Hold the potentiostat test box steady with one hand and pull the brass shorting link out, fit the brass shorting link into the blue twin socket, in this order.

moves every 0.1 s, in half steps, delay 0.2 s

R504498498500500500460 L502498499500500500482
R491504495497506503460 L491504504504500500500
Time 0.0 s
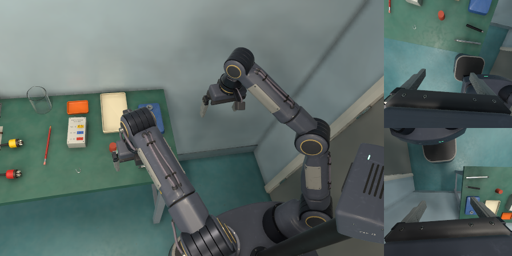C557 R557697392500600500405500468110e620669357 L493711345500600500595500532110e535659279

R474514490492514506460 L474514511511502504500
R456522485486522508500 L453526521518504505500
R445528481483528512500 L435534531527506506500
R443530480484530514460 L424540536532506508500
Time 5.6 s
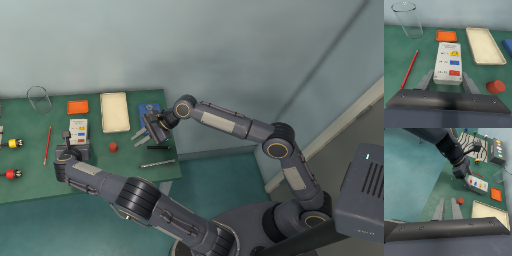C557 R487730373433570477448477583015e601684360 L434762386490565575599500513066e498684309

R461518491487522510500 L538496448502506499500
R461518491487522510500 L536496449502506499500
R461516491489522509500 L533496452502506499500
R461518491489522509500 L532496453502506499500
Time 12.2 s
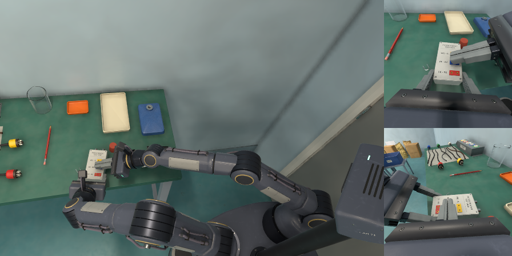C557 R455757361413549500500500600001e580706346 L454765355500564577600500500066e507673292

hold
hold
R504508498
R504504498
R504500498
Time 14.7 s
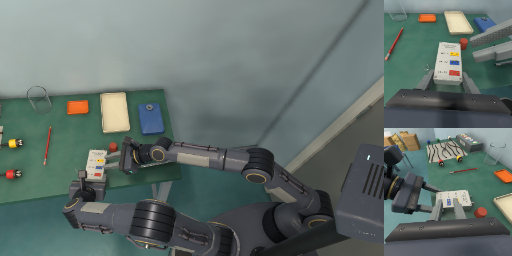C557 R466747361420560500500500600026e586694344 L454765355500564577600500500066e507673292

R562466501502500475500 L469482549503494501500
R537482499502500484500 L464490558502494499500
R514494498 L464494558502492499500
L467494554503492501500
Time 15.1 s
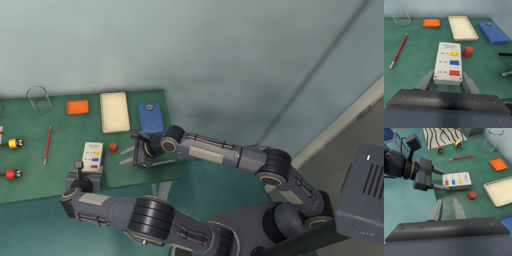C557 R480739362433574500500500600026e593683338 L449762363498564577600500503066e507673294

L470492551503494501500
L472492545503494501500
L473494543501494502500
L476496539501496502500
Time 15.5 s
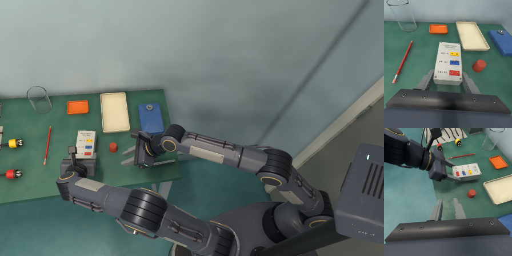C557 R480739361434575500500500600026e593683337 L441762375494564576600500508066e502678300

L477496537503496501500
L479496531503494501500
L482496528
L485498526502498499500
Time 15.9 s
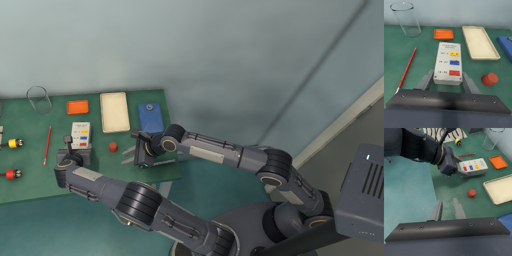C557 R480739361434575500500500600026e593683337 L435762384491564576599500512066e499682305

L488500523503498501500
L493504514503498501500
L495504509
L500508504
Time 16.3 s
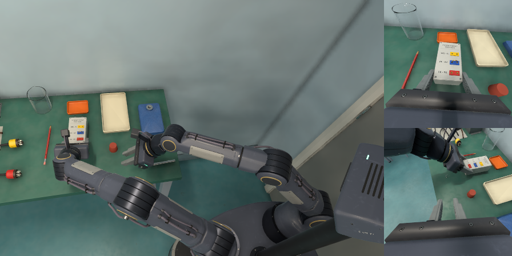C557 R480739361434575500500500600026e593683337 L431763389489564576599500514066e497685309

L503508501
hold
hold
L502500499500500500526
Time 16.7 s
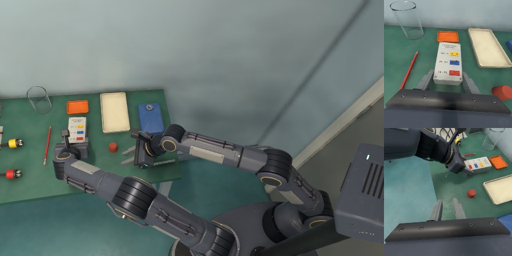C557 R480739361434575500500500600026e593683337 L431765390489564576599500514066e495687310

hold
hold
hold
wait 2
L502494495
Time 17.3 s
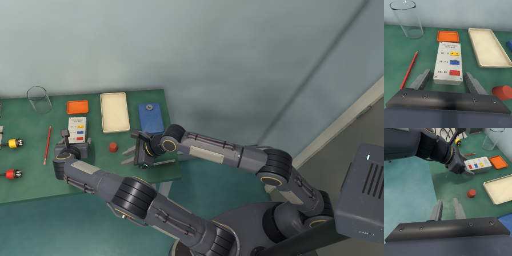C557 R480739361434575500500500600026e593683337 L431765391489564576599500514092e495687311

L503484483
L507472471
L508454459
L510438454
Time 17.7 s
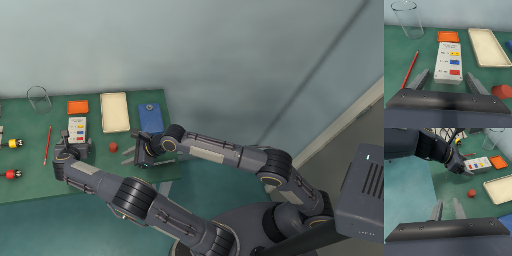C557 R480739361434575500500500600026e593683337 L431764389489564576599500514092e496686310

L509422457
L509416465
L506426475
L505442482
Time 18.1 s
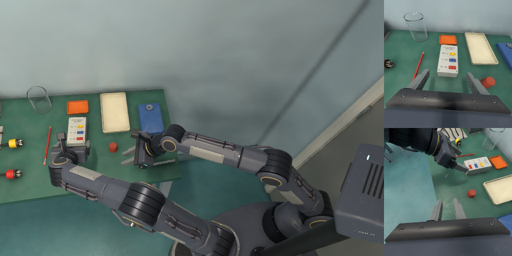C557 R480739361434575500500500600026e593683337 L432752380489564576599500514092e502678304

L502466490
hold
L504498498
hold
